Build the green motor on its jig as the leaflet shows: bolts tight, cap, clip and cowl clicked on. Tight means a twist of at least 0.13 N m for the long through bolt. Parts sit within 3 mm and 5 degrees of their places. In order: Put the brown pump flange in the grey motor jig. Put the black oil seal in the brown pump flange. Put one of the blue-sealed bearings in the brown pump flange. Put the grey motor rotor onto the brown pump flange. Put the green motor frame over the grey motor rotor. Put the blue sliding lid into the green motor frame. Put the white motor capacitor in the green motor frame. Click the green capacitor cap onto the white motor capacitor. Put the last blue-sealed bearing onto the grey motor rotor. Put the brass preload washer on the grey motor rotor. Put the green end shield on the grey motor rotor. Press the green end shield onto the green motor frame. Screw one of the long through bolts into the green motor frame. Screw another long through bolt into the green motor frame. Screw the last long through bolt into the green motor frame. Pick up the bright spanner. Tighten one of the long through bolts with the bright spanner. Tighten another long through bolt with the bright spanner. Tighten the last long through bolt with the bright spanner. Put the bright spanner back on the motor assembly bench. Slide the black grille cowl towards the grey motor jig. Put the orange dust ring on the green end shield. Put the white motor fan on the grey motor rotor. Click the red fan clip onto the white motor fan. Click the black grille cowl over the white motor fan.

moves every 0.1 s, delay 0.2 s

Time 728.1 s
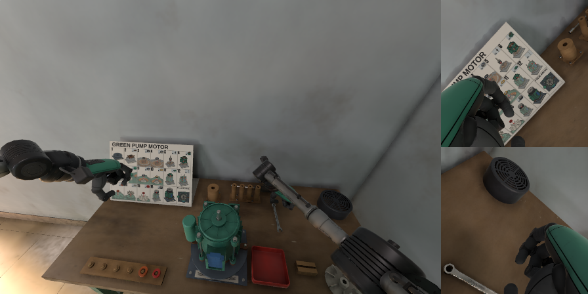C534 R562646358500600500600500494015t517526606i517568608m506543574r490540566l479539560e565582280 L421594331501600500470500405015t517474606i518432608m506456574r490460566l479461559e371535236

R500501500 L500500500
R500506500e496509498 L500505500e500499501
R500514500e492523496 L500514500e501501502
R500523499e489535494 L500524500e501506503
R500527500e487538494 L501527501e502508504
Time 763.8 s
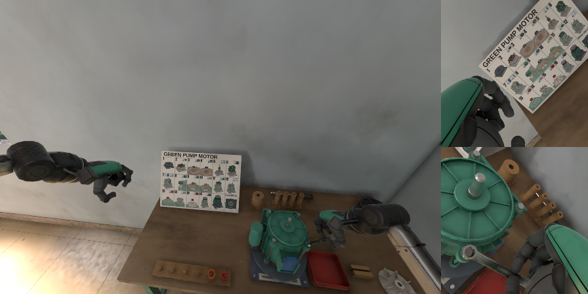C533 R583634318502597477486523596000t518535607i519554609m507544565r490542557l478541552e594598225 L421594333500600500469500405015t517474606i518432608m506456574r490460566l479461559e372521240

hold
hold
R500498497503504498500
R500497495507508496500
R499496493506511496500
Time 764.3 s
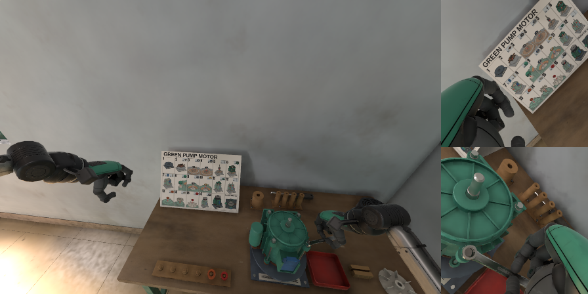C533 R583634318501597477486523596000t518535607i519554609m507544565r490542557l478541552e594598225 L421594333500600500469500405015t517474606i518432608m506456574r490460566l479461559e372521240

R499497493503511496500
R500498495501508497500
R500499498500504497500
R500500499499504498500
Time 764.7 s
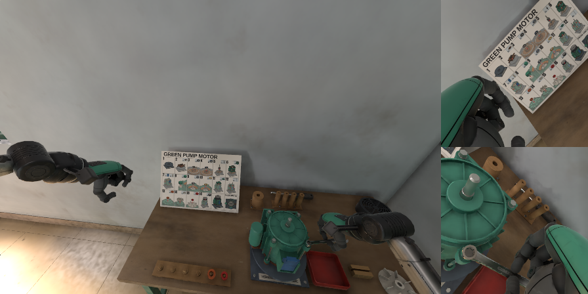C533 R583633316504599484501516599000t518535607i519554609m507544565r490542557l478541552e591599219 L421594333500600500469500405015t517474606i518432608m506456574r490460566l479461559e372522240

R500500499500505499500
R500500497500506500500
R501500496500505500500
R501500498
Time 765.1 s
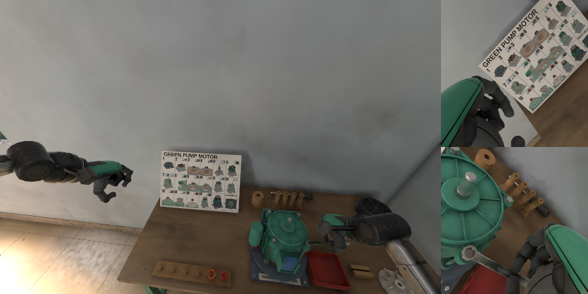C533 R583633315505599484508516598000t518535607i519554609m507544565r490542557l478541553e590600218 L421594333500600500469500405015t517474606i518432608m506456574r490460566l479461559e372521240

R501501500500498500500
R500501503500495500500
R500500503500494500500
R499500502
